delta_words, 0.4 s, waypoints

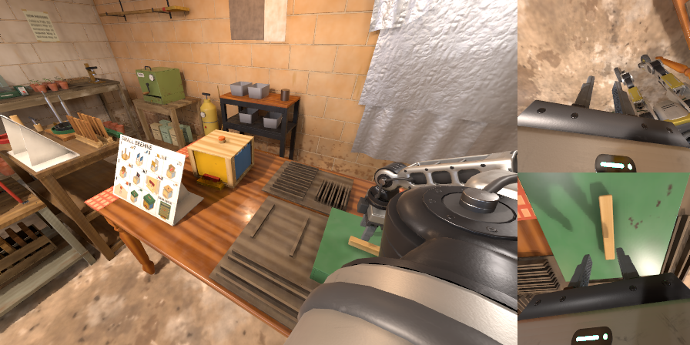R 334 492 378, 0 100 0, -36 0 -93, 45. L -397 312 33, 0 100 0, 99 0 11, 34. Base. Head -46 36. Camera 640, 0 58 81, 100 0 0

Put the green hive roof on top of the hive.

R right 22 down 11 near 23 cw 7 L right 0 B500500500
